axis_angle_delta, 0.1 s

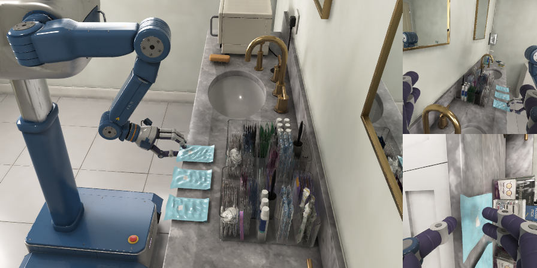R 468 -171 17, 87 15 -46, 47 1 88, 32, tips 0 -25 146, 12 24 147, -12 24 147. L 626 342 423, 33 -94 -6, -94 -33 3, 126, tips 0 75 145, 12 -74 147, -12 -74 147. Camera 634 -1136 845, -7 78 -62, 100 9 0

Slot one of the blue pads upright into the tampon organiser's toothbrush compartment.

right position: 0.3 0.1 -0.2; rotation: 0.06 0.87 -0.48 0.2; gripper: 2.2; thumb: 0.0 0.6 0.0; index: 0.0 -0.6 0.0; middle: 0.0 -0.6 0.0
left position: 0.0 0.0 0.0; rotation: -0.08 0.54 0.84 0.1
